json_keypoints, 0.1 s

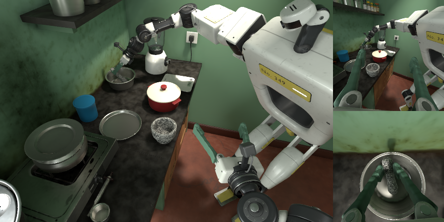R 534 -874 111, 52 -39 -76, -59 -80 1, 26. L 478 54 401, -37 -93 -7, -92 37 -9, 124. Camera 808 337 845, -35 -65 -68, -88 48 0
{"right": {"points": [472.6, -827.4, 203.1, 548.2, -855.2, 111.1, 520.7, -892.5, 111.5]}, "left": {"points": [522.4, 165.3, 409.7, 411.7, 81.1, 394.7, 544.5, 27.1, 408.0]}}

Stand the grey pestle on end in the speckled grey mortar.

{"right": {"points": [459.5, -818.8, 228.1, 537.2, -848.8, 139.0, 511.9, -883.8, 139.1]}, "left": {"points": [522.2, 165.7, 409.8, 411.6, 81.4, 394.7, 544.4, 27.5, 408.1]}}
